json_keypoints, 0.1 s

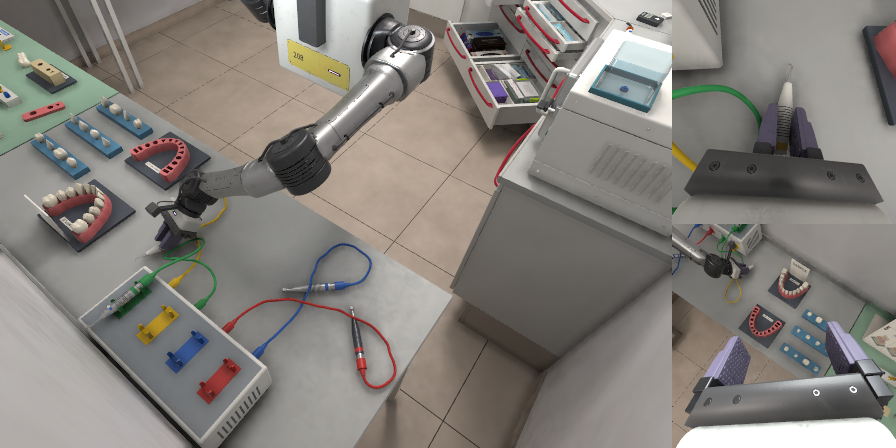R 348 -502 1295, 63 40 -67, 67 -72 19, 94. L 618 -64 837, 74 -18 -65, -23 -97 0, 18. Base. Camera 828 646 1688, -49 -38 -79, -63 78 1
{"right": {"points": [272.4, -550.7, 1374.5, 309.7, -460.9, 1284.0, 385.5, -543.3, 1305.3]}, "left": {"points": [529.4, -42.9, 915.0, 613.4, -82.6, 836.7, 622.3, -45.9, 836.7]}, "base": [0.0, 0.0, 0.000]}

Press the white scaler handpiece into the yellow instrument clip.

{"right": {"points": [272.3, -550.3, 1374.2, 309.6, -460.5, 1283.7, 385.4, -542.9, 1305.0]}, "left": {"points": [551.1, -21.9, 956.6, 635.6, -55.5, 877.6, 641.0, -36.2, 877.7]}, "base": [0.2, 0.0, 0.000]}
